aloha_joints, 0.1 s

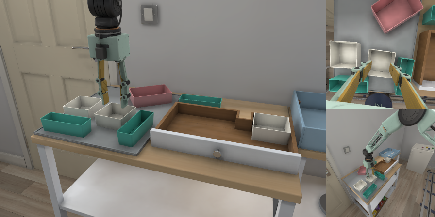R joints -3 53 83 0 44 6, 935 43 107, 0 0 -100, -5 -100 0, 71. Torso joints 186. Base. Camera 147 -441 493, 85 31 -43, 34 -94 -1
[-0.048, 0.923, 1.446, 0.002, 0.771, 0.098, 0.41, 0.186, 0.000, 0.000, 0.000]

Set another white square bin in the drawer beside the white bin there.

[-0.047, 0.936, 1.449, 0.002, 0.756, 0.098, 0.41, 0.186, 0.000, 0.000, 0.000]
